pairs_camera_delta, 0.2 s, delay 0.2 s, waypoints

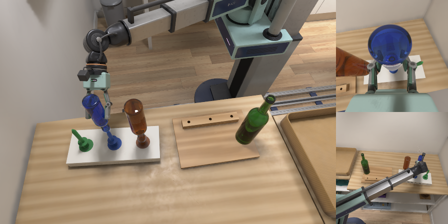R -228 9 669, -1 99 11, -100 -1 2, 48. Camera 854, -1 -53 -85

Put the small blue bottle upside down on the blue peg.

position x=+0 y=+17 z=+27 rotation rx=+0.3 ry=+0.5 rz=+0.1 grip=-10
